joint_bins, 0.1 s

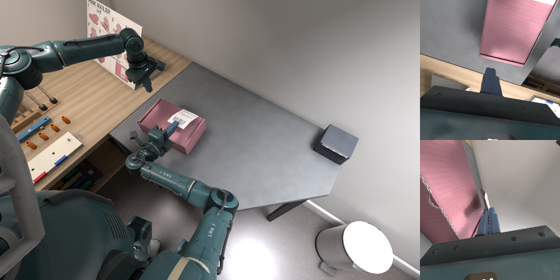R joints 48 3 -90 93 -33 -96 1, 502 50 955, 98 -11 -15, 15 -1 99, 0. L joints 99 27 -111 62 105 -79 -64, 595 218 990, 1 0 -100, -100 10 -1, 0. Torso joints 435. Base. Camera 159 -250 1594, 46 21 -87, 41 -91 0

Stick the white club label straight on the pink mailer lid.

126 123 127 120 126 129 131 0 128 128 128 128 128 128 128 0 128 128 128 128
